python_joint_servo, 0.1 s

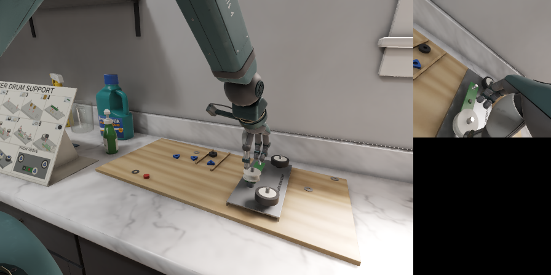R joints 3 26 111 6 0, 624 -15 105, 0 0 -100, 100 -5 0, 53, tips 15 13 124, 24 81 125, 6 81 125. Torso joints 689. Base. Camera 103 -232 362, 76 55 -34, 60 -80 3
arm.servo_j([0.053, 0.453, 1.941, 0.100, -0.002])
arm.gripper.move(0.053)
arm.move_thumb(0.015, 0.013, 0.124)
arm.move_index(0.024, 0.081, 0.125)
arm.move_middle(0.006, 0.081, 0.125)
torso.move(0.689)
base.move(0.000, 0.000, 0.000)

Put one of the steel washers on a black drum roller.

arm.servo_j([0.053, 0.437, 1.937, 0.122, -0.002])
arm.move_middle(0.006, 0.080, 0.125)
